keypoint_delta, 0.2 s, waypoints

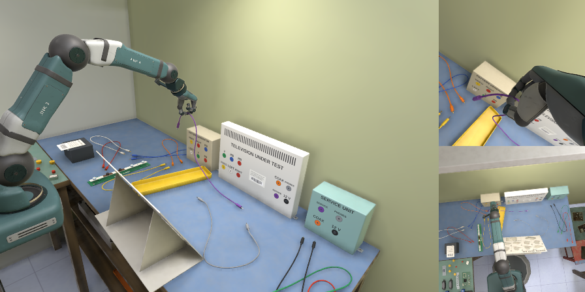R -121 418 1168, -7 99 8, 75 0 66, 0, tips 18 39 107, 19 53 108, 6 45 63. Base. Camera 720, 2 43 90, 100 -5 0

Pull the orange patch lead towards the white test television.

R531465470500500501502500499t500507496i501493496m500500500 B500500500
